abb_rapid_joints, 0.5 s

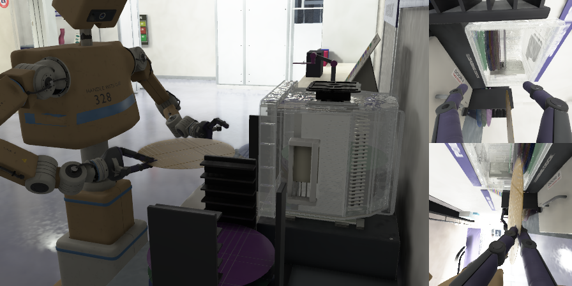R joints -3 78 -46 122 18 31 -129, 330 -208 1080, 49 87 6, 2 6 -100, 0, tips 0 24 142, 0 36 158. L joints 11 44 -58 117 27 -10 -149, 449 140 1028, 85 -52 -1, 1 0 100, 101, tips 0 49 147, 0 -69 147. Torso joints 571. Base. Camera 885 -1255 1455, -31 91 -29, 95 32 -2
T_ROB_R: MoveAbsJ [-2.5,77.7,-45.5,122.4,18.5,30.8,-129.0], vmax, fine, tool0;
T_ROB_R: g_MoveTo 0.0;
T_ROB_R: Set_thumb [0.0,24.4,142.3];
T_ROB_R: Set_index [0.0,35.6,157.7];
T_ROB_L: MoveAbsJ [11.4,44.1,-57.9,116.8,26.8,-9.9,-148.8], vmax, fine, tool0;
T_ROB_L: g_MoveTo 101.4;
T_ROB_L: Set_thumb [0.0,49.1,146.5];
T_ROB_L: Set_index [0.0,-68.9,147.4];
Set_torso [571.4];
Set_base [0.0,0.0,0.0];

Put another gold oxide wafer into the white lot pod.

T_ROB_R: MoveAbsJ [10.7,50.7,-44.2,126.8,6.6,-5.3,-138.9], vmax, fine, tool0;
T_ROB_R: Set_thumb [0.0,60.7,101.1];
T_ROB_R: Set_index [0.0,-31.9,134.7];
T_ROB_L: MoveAbsJ [-2.9,57.9,-55.5,112.4,37.3,9.0,-140.8], vmax, fine, tool0;
T_ROB_L: g_MoveTo 80.0;
T_ROB_L: Set_thumb [0.0,45.6,145.9];
T_ROB_L: Set_index [0.0,-48.7,147.0];
Set_base [0.0,-0.1,0.0];
